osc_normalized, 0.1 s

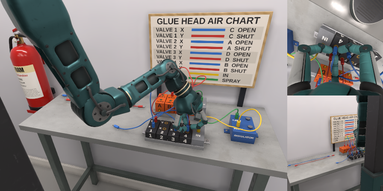R 402 -243 65, 7 -5 -100, 0 100 -5, 17, tips 0 -17 136, 15 9 136, -15 8 136. Base. Camera -189 -326 534, 80 35 -48, 37 -93 -5

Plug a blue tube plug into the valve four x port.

[0.012, -0.001, -0.003, 0.000, 0.000, 0.000, 0.76, 0.000, 0.000, 0.000, 0.000, 0.000, 0.000, 0.000, 0.000, 0.000, 0.000, 0.000, 0.000]
